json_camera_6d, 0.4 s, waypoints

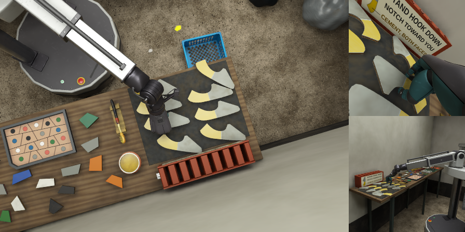R -37 36 1329, 0 8 100, 25 96 -8, 11, tips 16 24 122, 15 69 123, 7 32 71, -8 29 64, -17 31 57. Base. Camera 2144, 0 -9 -100
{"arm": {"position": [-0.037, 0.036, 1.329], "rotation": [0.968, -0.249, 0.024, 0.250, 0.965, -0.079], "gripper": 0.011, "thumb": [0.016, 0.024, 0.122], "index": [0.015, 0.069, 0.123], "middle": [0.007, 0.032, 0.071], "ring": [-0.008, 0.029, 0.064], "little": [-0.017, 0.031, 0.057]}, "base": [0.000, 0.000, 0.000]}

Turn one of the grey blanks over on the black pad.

{"arm": {"position": [-0.039, 0.036, 1.328], "rotation": [0.959, -0.281, 0.022, 0.282, 0.956, -0.083], "gripper": 0.000, "thumb": [0.016, 0.037, 0.118], "index": [0.017, 0.056, 0.120], "middle": [0.007, 0.032, 0.070], "ring": [-0.008, 0.029, 0.062], "little": [-0.016, 0.031, 0.058]}, "base": [0.000, 0.000, 0.000]}
